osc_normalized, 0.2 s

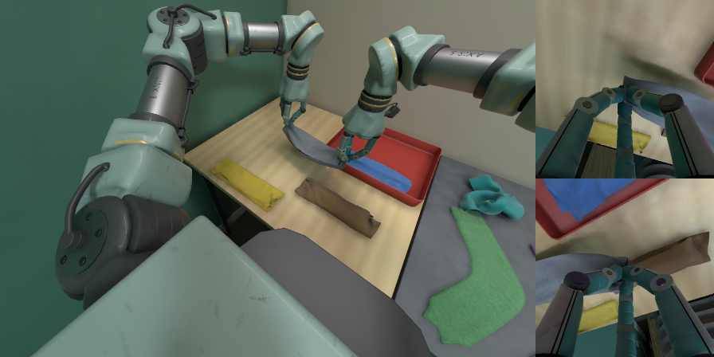R 515 114 130, 0 -1 -100, -83 -55 1, 0, tips 0 -10 146, 4 0 146, -5 5 147. L 558 350 130, 2 10 -99, 73 -68 -5, 2, tips 0 10 147, 5 -4 148, -9 -5 147. Base. Camera 85 52 481, 49 41 -77, 64 -77 0

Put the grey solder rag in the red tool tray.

[0.049, -0.076, -0.002, -0.001, 0.002, 0.025, 0.95, 0.000, 0.000, 0.000, 0.000, 0.000, 0.000, 0.000, 0.000, 0.000, 0.034, -0.077, 0.002, -0.012, -0.005, 0.029, 0.93, 0.000, 0.000, 0.000, 0.000, 0.000, 0.000, 0.000, 0.000, 0.000, 0.000, 0.000, 0.000]
